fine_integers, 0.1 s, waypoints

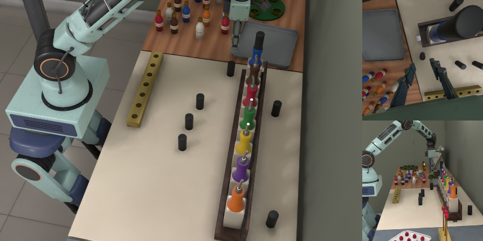R 484 365 939, -1 0 -100, 8 -100 0, 48. Base. Camera 541 -785 1903, -13 62 -77, 98 21 0
48425,36475,93910,-31351,-1291,110,4841,0,0,0

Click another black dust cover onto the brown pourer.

48355,36536,91350,-31283,-1736,80,4841,-2,0,-1
